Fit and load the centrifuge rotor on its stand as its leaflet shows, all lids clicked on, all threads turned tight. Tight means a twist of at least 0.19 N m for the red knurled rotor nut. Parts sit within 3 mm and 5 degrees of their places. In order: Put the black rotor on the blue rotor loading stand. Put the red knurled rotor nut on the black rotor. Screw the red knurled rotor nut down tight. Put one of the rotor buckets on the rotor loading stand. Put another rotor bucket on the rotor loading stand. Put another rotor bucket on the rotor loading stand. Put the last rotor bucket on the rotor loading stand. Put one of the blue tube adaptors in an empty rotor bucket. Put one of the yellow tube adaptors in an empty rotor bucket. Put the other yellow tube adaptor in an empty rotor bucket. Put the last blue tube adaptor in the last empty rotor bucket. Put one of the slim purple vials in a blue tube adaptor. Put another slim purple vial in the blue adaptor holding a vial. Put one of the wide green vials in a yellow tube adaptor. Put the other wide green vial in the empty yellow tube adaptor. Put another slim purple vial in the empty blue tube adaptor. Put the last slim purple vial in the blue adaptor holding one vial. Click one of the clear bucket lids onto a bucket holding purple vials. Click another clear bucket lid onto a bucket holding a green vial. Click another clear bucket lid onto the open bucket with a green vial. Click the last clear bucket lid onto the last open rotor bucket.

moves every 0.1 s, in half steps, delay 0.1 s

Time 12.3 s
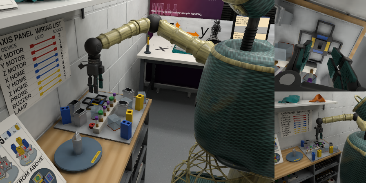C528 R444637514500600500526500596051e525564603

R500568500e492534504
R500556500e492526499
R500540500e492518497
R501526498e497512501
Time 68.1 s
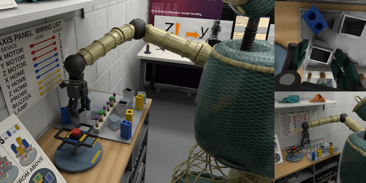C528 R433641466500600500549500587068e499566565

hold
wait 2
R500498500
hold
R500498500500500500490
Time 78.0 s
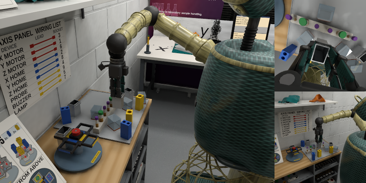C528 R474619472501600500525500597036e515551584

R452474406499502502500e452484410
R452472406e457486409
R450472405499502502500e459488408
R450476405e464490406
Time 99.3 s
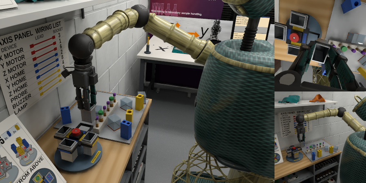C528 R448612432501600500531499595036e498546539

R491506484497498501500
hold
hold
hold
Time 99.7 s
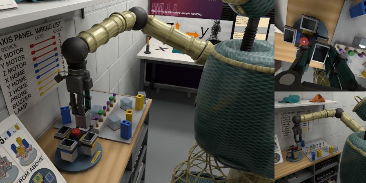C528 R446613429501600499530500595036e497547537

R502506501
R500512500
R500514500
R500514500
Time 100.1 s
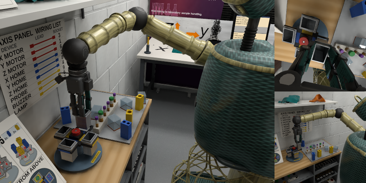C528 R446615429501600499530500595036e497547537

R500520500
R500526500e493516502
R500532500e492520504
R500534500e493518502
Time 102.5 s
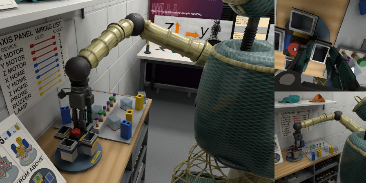C528 R446629429500600499530501595042e495553538

R508454503e508480503
R543474516501506498500e514476524
R584502527501512498500e521476546
R599518532500512500500e521480553
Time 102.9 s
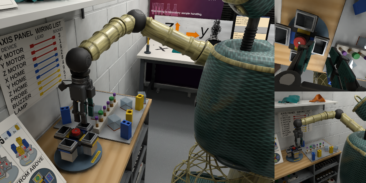C528 R450622430501600499531500595042e496550541

R595524531500512500500e519484547
R590528529501512498500e517486540
R590528529501512498500e517488534
R586526527501512498500e517490534
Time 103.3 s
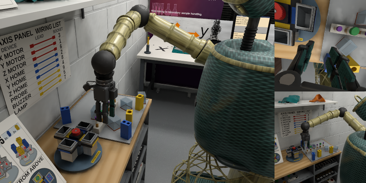C528 R473628437500600499541500591042e502545553

R580524525501512498500e515492529
R559518520501508498500e509494521
R536512511501504498500e506496513
R518506504
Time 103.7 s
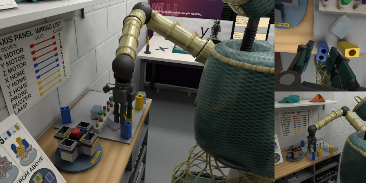C528 R488632442500600500548500588042e505543557

hold
hold
R500500500
R500502500
R500512500
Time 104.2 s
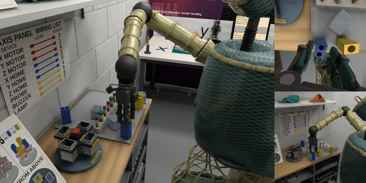C528 R489633443501600500548500588042e505543558

R500522500
R500524500
R500522500e493514502
hold
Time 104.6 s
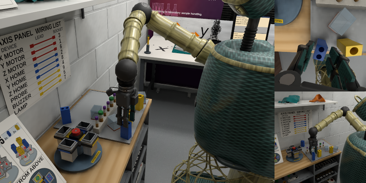C528 R489637443501600500548500588042e503545557

R500504500
hold
R501500498500502500480
hold
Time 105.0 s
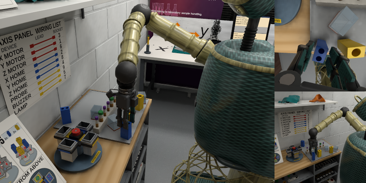C528 R489638443501600500548500588042e503545557

hold
hold
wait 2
R500484500500500500490
R498466499
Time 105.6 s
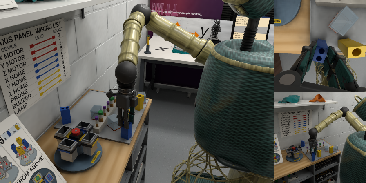C528 R489638443501600500549500587029e504545557

R492448493500498500500e508482501
R479438482500496500500e505484493
R457438465500496500500e497486473
R440442450500494500500e489490453
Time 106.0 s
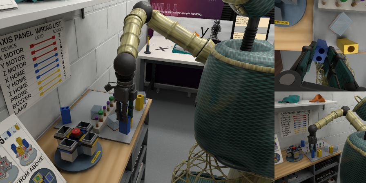C528 R487628441501600500547500588028e505542556

R432444443500492500500e485494443
R428448441499492502500e484496439
R426452441499492502500e484498434
R424454440499492502500e483502430
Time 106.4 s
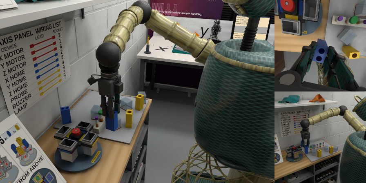C528 R470615428501600499542500591028e501540541

R423460438501492503500e483506424
R423466438499490502500e484510422
R422470435499490502500e486512416
R422476435499492502500e487516412
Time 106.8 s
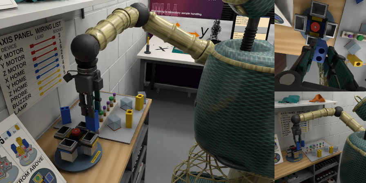C528 R453606415502600500536500593028e497543524

R427490439501492503500e489522415
R436506449499492504500e488526428
R459522468e491524456
R483530487e492518482
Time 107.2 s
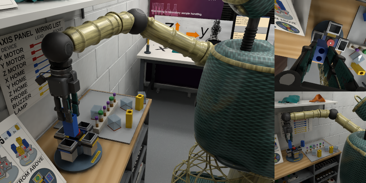C528 R439605402502600500530500595028e495548508

R496520499
hold
hold
R502508501
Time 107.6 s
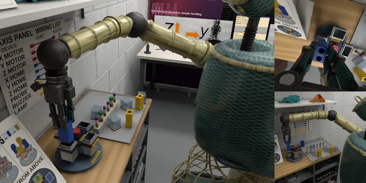C528 R438608402500600499530501595028e494549508

R502514501501500498500
R500516500
R501514498
R500518500
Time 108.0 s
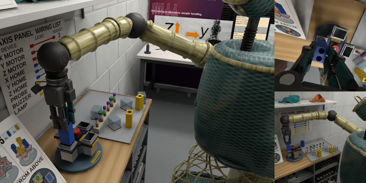C528 R438611402501600499530500595028e494550508

R500524500
R500528500e494518504
R503528499e492518504
R502536501e492518504
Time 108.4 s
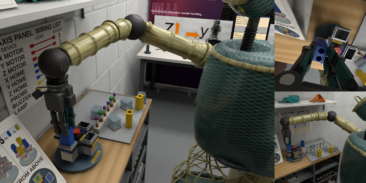C528 R438616402501600499530500595028e493552508

R500544500e492522504
R500546500
R500540500
R502526501
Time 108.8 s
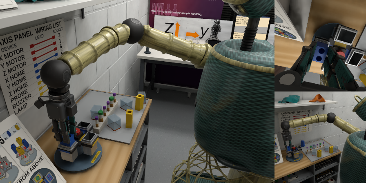C528 R438626402501600500530500595028e491557509

R503514499
R500504500
hold
R500500500
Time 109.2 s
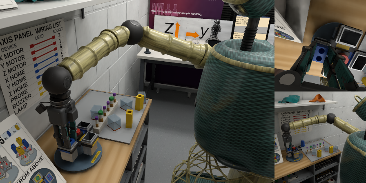C528 R438629402501600499530500595028e491558509

hold
R500500500500500500510
R500500500500500500506
hold
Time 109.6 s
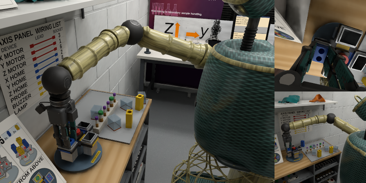C528 R438629402501600499530500595035e491558509

hold
hold
hold
R502486501
R504470501e503490503
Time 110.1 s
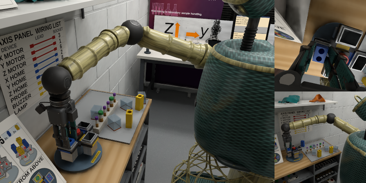C528 R438628402501600499530500595035e491557509

R511456510500498500500e505482515
R521456525500498500518e508474531
R538474546500496500500e510472559
R555498565500494500500e508480582
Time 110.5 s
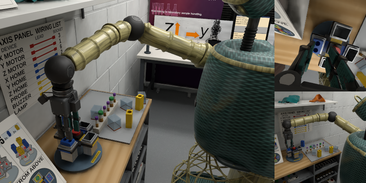C528 R443620407501600499528500596052e493552516

R562512574500494500500e510486593
R566518575500492500500e513490592
R568518576501492498500e516490589
R566518575501494498500e518492585
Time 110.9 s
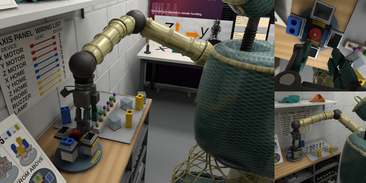C528 R457623423500600499523501597053e496549536

R565518577501494498500e520496584
R566518575501492498500e523498583
R566518575501492498500e526498580
R566518575501494498500e527502578
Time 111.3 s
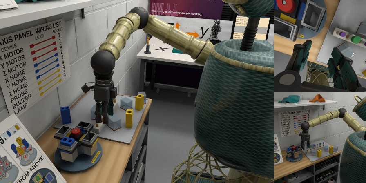C528 R471627440500600499518501598053e501548555

R566518575501494498500e530502579
R564518575501492498500e532502576
R563516572501492498500e533504572
R559516566501494498500e533506567
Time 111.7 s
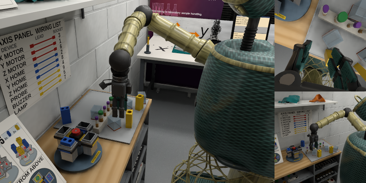C528 R485631456500600499513501599053e508548572

R545514551501496498500e526506550
R529508532e517504530
R512504515503498499500
hold
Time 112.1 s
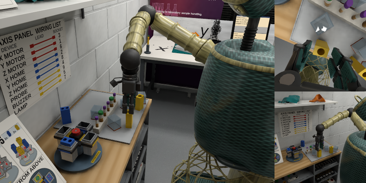C528 R492633464500600499510501599053e513549580

hold
hold
R501512498
R501522498
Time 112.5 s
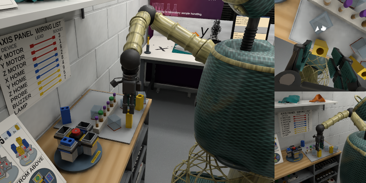C528 R492634464500600500510500599053e512549579

R500524500
R500520500
R500512500
hold
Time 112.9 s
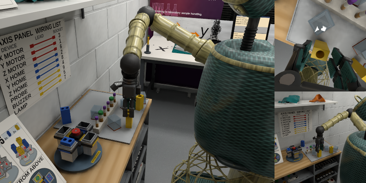C528 R492638464500600500510500599053e511550579

hold
R501500498500500500481
Re499508504
R500500500
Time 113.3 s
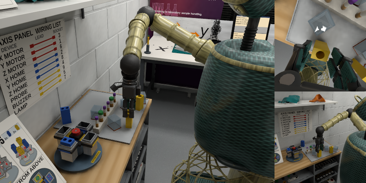C528 R492638464500600500510500599048e511551579

hold
hold
R501500498500500500492
hold
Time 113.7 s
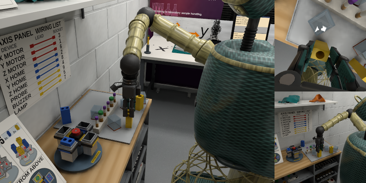C528 R492638464500600500510500599040e511552579

hold
R500484500
R500464500
R497444497e512476502
R492436493e510476497
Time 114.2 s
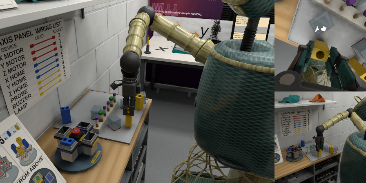C528 R492635464500600500510500599040e512549579

R475436482501502498500e502474484
R456440469500504500500e493476468
R436452453500506500500e480484450
R421462443500508500500e470490436
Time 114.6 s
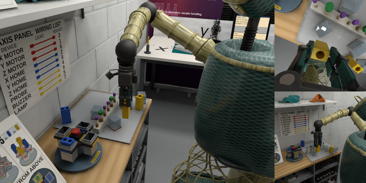C528 R486621460501600500511500599040e513544576

R414466439500508500500e469492429
R414468439499508502500e469494427
R413470440499508504500e472496426
R413474440499508502500e473500424
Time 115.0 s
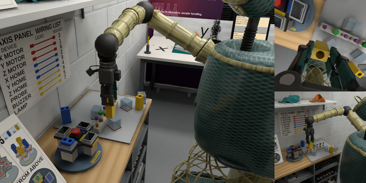C528 R468613447502600500517500598040e506542561

R412476438499508502500e472504419
R412478438501510503500e473506416
R411478440501510503500e475508412
R411482440499508502500e478512409
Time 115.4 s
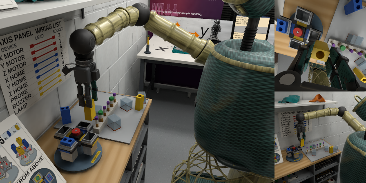C528 R447607432502600500525500597040e498544538

R415488441499508504500e482512410
R424498446500508504500e484518415
R451512465
R478526484
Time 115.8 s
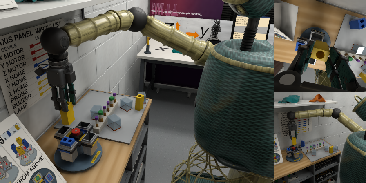C528 R430605420502600500530500595040e495548521

R492520497
hold
hold
R502500501
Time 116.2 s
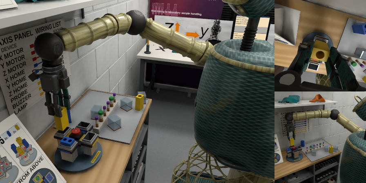C528 R428608419500600500530500595040e494549520

R502502501
R500506500498500499500
R501512498498498499500
R500516500
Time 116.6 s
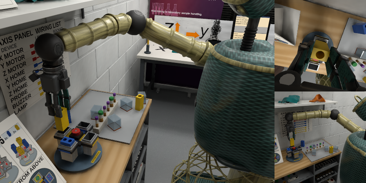C528 R428610419501600499530501595040e494549521

R502516501
R502518501e494514504
R500524500
R500526500
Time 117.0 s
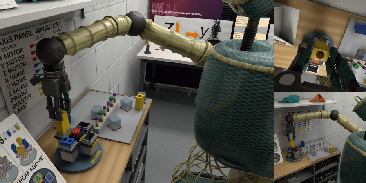C528 R428614419500600499529501596040e493552521

R500528500
R500536500
R500546500e490524503
R500546500e490526503
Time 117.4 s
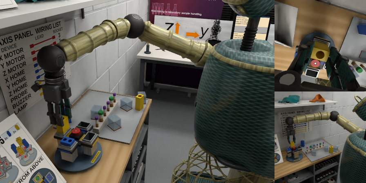C528 R428620419501600499529501596040e492554521

R502540501e493520502
R502526501e497512503
R500512500e497508501
R500504500
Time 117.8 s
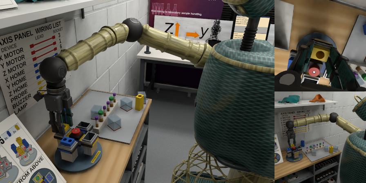C528 R428629419500600499529501596040e491558522

hold
hold
R501502498500500500510
R501502498500500500507
